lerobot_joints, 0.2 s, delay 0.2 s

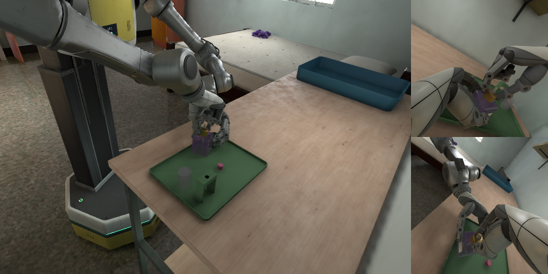R joints 87 76 -111 131 56 -22 31, 534 -189 89, 0 1 -100, 50 86 1, 10, tips 16 33 134, 17 69 135, 7 48 68, -11 46 60. L joints 41 25 -56 97 -149 24 -87, 537 -178 50, -12 -92 -38, -99 13 0, 47, tips 13 -17 134, 25 -80 136, 7 -79 135, -10 -78 131. Torso joints 684. Camera 702 -732 478, -23 77 -59, 94 34 8
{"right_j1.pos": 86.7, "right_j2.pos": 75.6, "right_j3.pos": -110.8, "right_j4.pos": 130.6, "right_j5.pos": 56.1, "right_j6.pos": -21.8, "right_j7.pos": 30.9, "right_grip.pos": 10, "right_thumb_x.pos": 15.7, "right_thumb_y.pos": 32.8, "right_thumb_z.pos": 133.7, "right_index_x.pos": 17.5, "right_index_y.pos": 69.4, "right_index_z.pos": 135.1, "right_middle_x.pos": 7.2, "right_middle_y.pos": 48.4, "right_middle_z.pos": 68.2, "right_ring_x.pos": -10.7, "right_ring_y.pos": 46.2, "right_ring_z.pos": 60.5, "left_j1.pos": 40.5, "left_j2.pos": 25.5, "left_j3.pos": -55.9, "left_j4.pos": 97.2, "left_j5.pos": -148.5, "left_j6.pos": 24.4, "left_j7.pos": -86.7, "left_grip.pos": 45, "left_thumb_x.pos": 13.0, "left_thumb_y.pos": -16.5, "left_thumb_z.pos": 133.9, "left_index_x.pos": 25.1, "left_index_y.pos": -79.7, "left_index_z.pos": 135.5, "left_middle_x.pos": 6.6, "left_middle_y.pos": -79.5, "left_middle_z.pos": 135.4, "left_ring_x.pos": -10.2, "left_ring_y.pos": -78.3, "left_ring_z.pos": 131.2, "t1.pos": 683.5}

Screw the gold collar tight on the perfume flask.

{"right_j1.pos": 69.8, "right_j2.pos": 74.0, "right_j3.pos": -95.1, "right_j4.pos": 136.2, "right_j5.pos": 28.7, "right_j6.pos": -49.6, "right_j7.pos": 75.3, "right_grip.pos": 0, "right_thumb_x.pos": 17.7, "right_thumb_y.pos": 48.8, "right_thumb_z.pos": 128.7, "right_index_x.pos": 19.5, "right_index_y.pos": 52.4, "right_index_z.pos": 129.8, "right_middle_x.pos": 7.2, "right_middle_y.pos": 48.6, "right_middle_z.pos": 68.2, "right_ring_x.pos": -10.7, "right_ring_y.pos": 45.8, "right_ring_z.pos": 60.4, "left_j1.pos": 40.4, "left_j2.pos": 25.4, "left_j3.pos": -56.1, "left_j4.pos": 96.7, "left_j5.pos": -148.7, "left_j6.pos": 23.7, "left_j7.pos": -86.8, "left_grip.pos": 31, "left_thumb_x.pos": 11.0, "left_thumb_y.pos": -51.6, "left_thumb_z.pos": 124.9, "left_index_x.pos": 23.9, "left_index_y.pos": -59.9, "left_index_z.pos": 130.7, "left_middle_x.pos": 6.0, "left_middle_y.pos": -69.4, "left_middle_z.pos": 132.4, "left_ring_x.pos": -11.1, "left_ring_y.pos": -73.3, "left_ring_z.pos": 130.2, "t1.pos": 687.9}
